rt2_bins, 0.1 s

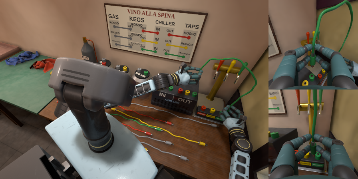R 690 -270 185, 89 46 -1, 46 -89 0, 4, tips 19 -11 128, 19 9 127, -19 13 129, -19 -13 129. L 641 -55 356, 88 -48 -2, -48 -88 0, 3, tips 19 10 130, 19 -9 130, -19 -14 131, -19 12 131. Base. Camera -13 -181 806, 53 47 -70, 66 -75 -1

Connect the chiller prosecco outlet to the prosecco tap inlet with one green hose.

0 135 129 126 128 128 127 255 128 128 128 128 128 128 128 128 128 128 128 128 133 126 118 128 127 129 255 128 128 128 128 128 128 128 128 128 128 128 128 128 128 128
